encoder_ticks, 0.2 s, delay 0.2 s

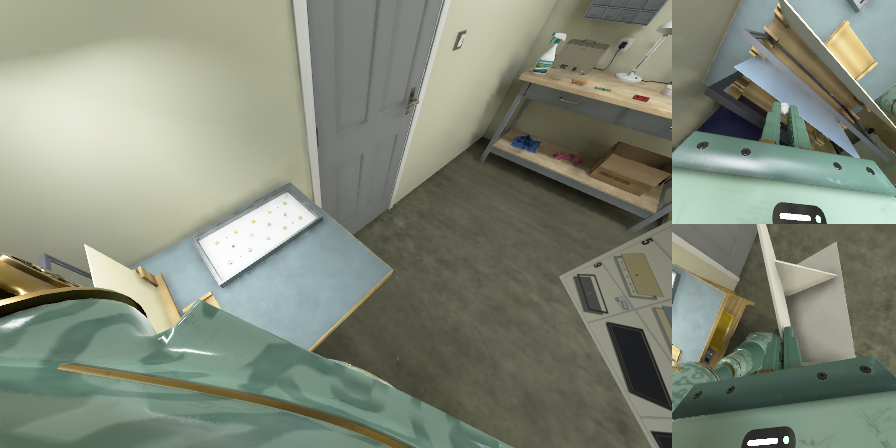R joints 50 114 -39 118 -87 81 -26, 324 -464 457, 39 19 -90, 26 -96 -9, 3. L joints 3 140 -93 105 -10 40 -102, 9 651 318, 0 0 -100, 2 -100 0, 11. Torso joints 559. Base. Head 22 51. Camera 88 27 679, 58 24 -78, 37 -93 0
2619,3346,1603,3394,1056,2973,1751,3,2077,3636,987,3245,1938,2505,882,11,559,0,0,2048,2298,2629

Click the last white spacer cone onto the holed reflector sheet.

2621,3349,1603,3397,1056,2973,1752,0,2079,3634,985,3243,1937,2506,880,0,559,39,-13,2089,2298,2629
